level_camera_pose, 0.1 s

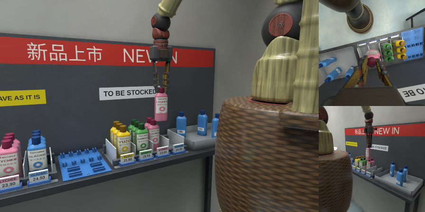R 7 69 941, 1 100 0, -95 1 -31, 25. Base. Camera 368, 0 16 99, 100 0 0
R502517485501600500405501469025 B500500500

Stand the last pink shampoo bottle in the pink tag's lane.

R499529482500600500411500454019
